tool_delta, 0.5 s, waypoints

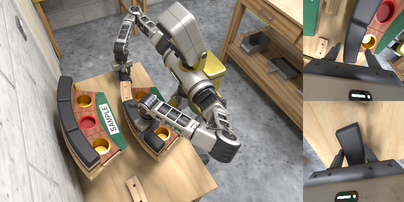R -171 1009 912, 0 100 0, -90 0 -44, 58. L -13 870 464, 0 100 0, 76 0 65, 74. Base. Camera 1052, 0 81 58, 100 0 0

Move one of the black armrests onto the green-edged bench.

R501500523500500500490 L500498535 B500500500
